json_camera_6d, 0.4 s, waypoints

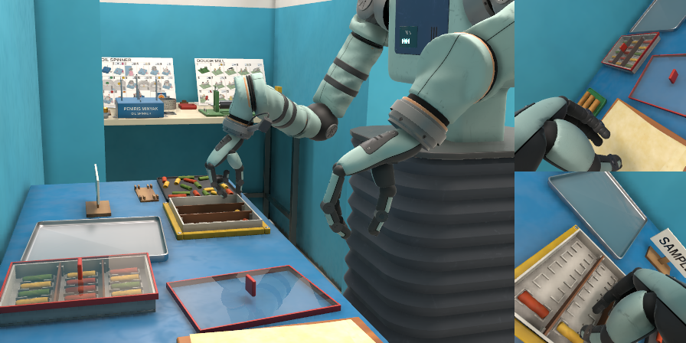R -54 39 1220, 27 92 28, -94 31 -11, 9, tips 12 24 104, 13 54 105, 6 36 62. L 115 61 674, -2 97 22, 100 0 10, 22, tips 13 -22 105, 17 -56 105, 3 -57 105. Base. Camera 1166, 2 -98 -22
{"right": {"position": [-0.054, 0.039, 1.220], "rotation": [0.193, 0.237, -0.952, -0.944, 0.311, -0.114], "gripper": 0.009, "thumb": [0.012, 0.024, 0.104], "index": [0.013, 0.054, 0.105], "middle": [0.006, 0.036, 0.062]}, "left": {"position": [0.115, 0.061, 0.674], "rotation": [-0.093, -0.223, 0.970, 0.995, 0.000, 0.095], "gripper": 0.022, "thumb": [0.013, -0.022, 0.105], "index": [0.017, -0.056, 0.105], "middle": [0.003, -0.057, 0.105]}, "base": [0.000, 0.000, 0.000]}

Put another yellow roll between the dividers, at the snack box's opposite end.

{"right": {"position": [-0.125, 0.007, 1.356], "rotation": [0.111, 0.236, -0.965, -0.986, 0.151, -0.077], "gripper": 0.009, "thumb": [0.012, 0.024, 0.105], "index": [0.013, 0.055, 0.105], "middle": [0.006, 0.037, 0.062]}, "left": {"position": [0.114, 0.060, 0.675], "rotation": [-0.093, -0.221, 0.971, 0.995, -0.001, 0.095], "gripper": 0.022, "thumb": [0.013, -0.022, 0.105], "index": [0.017, -0.056, 0.106], "middle": [0.003, -0.057, 0.105]}, "base": [0.000, 0.000, 0.000]}
